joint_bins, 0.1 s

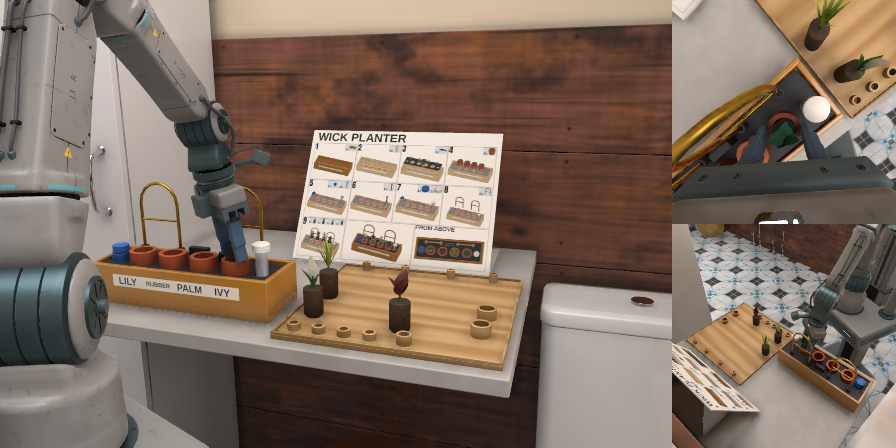R joints -45 17 -19 116 -3 40 44, 473 197 106, 17 -5 -98, -26 -97 1, 47. Torso joints 491. Camera -190 -641 427, 72 65 -25, 67 -75 -2

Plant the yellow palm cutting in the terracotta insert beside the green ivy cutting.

127 123 128 125 126 135 129 108 128
